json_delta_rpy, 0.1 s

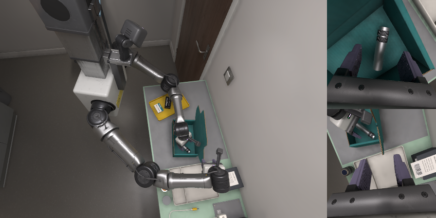R 636 -369 280, -6 52 -86, 99 13 1, 45. L 537 -233 79, 28 -22 -93, -61 -79 0, 71. Base. Camera 370 -533 1220, 0 42 -91, 99 13 6

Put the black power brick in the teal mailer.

{"left": {"position": {"x": -6.1, "y": 12.6, "z": 14.3}, "rotation": {"roll": -0.1, "pitch": 0.0, "yaw": -2.5}}}
